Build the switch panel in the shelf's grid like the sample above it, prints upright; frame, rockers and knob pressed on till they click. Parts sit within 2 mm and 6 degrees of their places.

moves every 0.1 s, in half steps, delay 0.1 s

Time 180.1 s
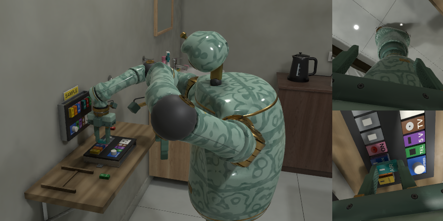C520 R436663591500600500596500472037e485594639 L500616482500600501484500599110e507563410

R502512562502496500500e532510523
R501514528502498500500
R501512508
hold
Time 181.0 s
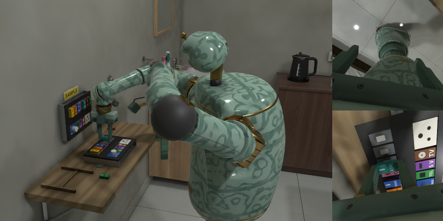C520 R436666603500600501597500474037e493597644 L500616482500600500484500599110e507563410

R500512500
R500514500
R502516500
R502518500
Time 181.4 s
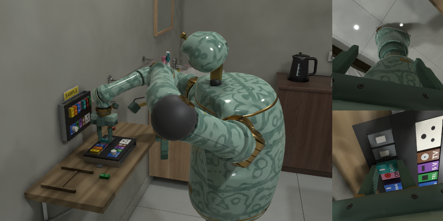C520 R436669603500600500597500474037e492598644 L500616482500600500484500599110e507563410

R502520500
R502522500
R500522500
R502516502
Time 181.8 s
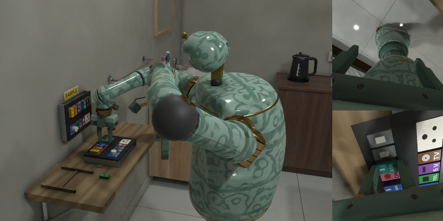C520 R436670603499600500597501474037e492598644 L500616482500600501484499599110e507563410

R502510502
R502504500
R502500500
R502498500
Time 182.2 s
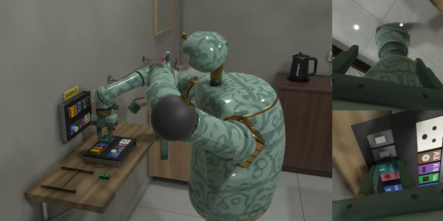C520 R436670603500600500597500474037e492598644 L500616482500600500484500599110e507563410

hold
R500498500
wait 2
R500498500500500500510
hold
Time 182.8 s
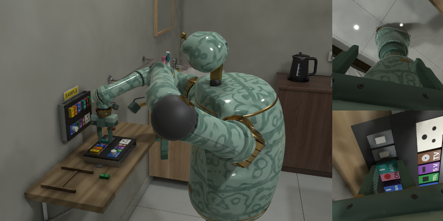C520 R436670603500600500597500474037e492598644 L500616482500600500484500599110e507563410

hold
hold
R502498500
R502486500
R503472504
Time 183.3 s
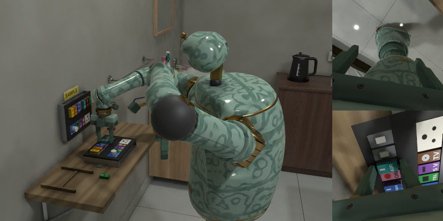C520 R436670603500600500597500474047e492598644 L500616482500600500484500599110e507563410

R505468519500498500500
R510472539500496500500
R515484568500494500500
R520496594502494500503
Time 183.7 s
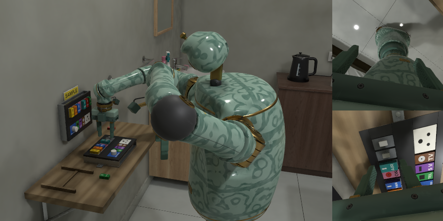C520 R437664607500600500597500475047e496597646 L500616482500600500484500599110e507563410

R516500611502496500500
R509500614
R499500618
R492502621
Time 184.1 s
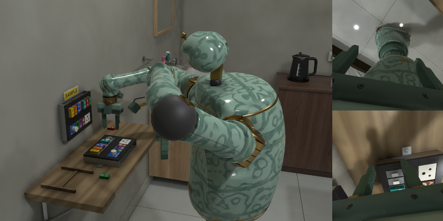C520 R440663629500600500598500478050e507599652 L500616482500600500484500599110e507563410

R483512620
R478524615502500502500
R477540593e474500490
R482550564e469502487
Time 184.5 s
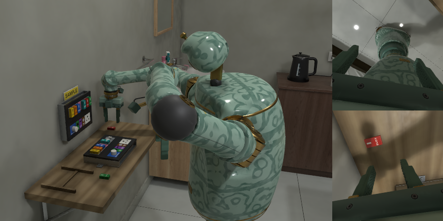C520 R437666654501600500598499478050e507600652 L500616482500600500484500599110e507563410

R489538534
R496524511
R498510500
hold
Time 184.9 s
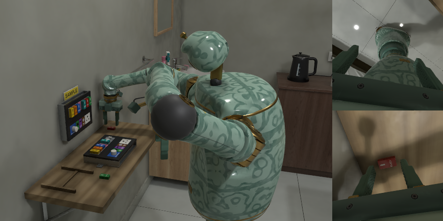C520 R434674663501600501598499478050e503601650 L500616482500600500484500599110e507563410

hold
hold
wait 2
R500500498
hold
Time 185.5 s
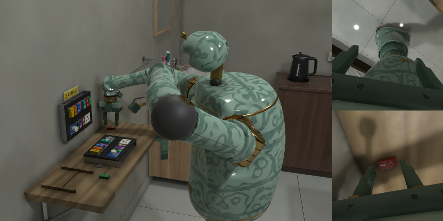C520 R434674663500600501598500478050e503601650 L500616482500600500484500599110e507563410

hold
hold
R502506500
R502516500500498500500
R500520500
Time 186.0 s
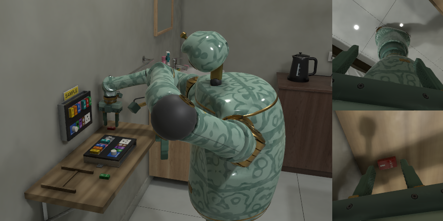C520 R434676663500600501598500478050e502601650 L500616482500600500484500599110e507563410

R500518500
R500512500
R500506500500500500476
hold
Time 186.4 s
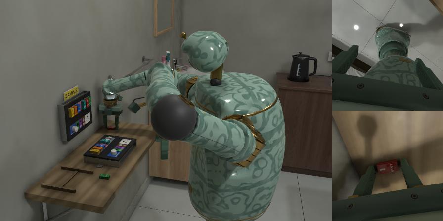C520 R434679663501600501598500479050e501602649 L500616482500600500484500599110e507563410

hold
hold
R502496500
R502484500
R502466498
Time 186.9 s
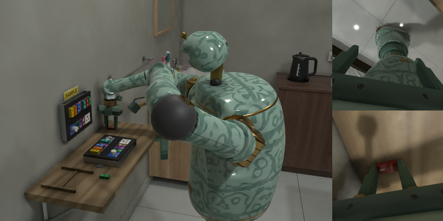C520 R434679663501600501598499479037e501602649 L500616482500600500484500599110e507563410

R501440484
R504426465
R507438430500502500500
R508460399
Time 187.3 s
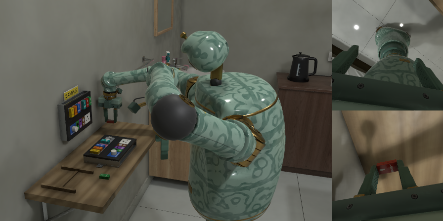C520 R435666658500600501598500479037e505600651 L500616482500600500484500599110e507563410

R508480379500504498500
R509494373498504498500
R509500369498504498500e476488492
R509500371498504498500
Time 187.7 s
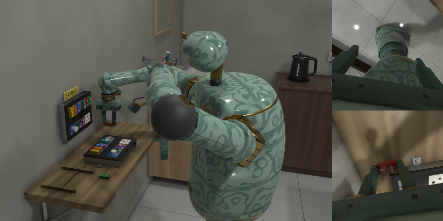C520 R436663633500600502597501476037e506599651 L500616482500600500484500599110e507563410

R507500385
R507506408498502498500
R505512442
R504516473
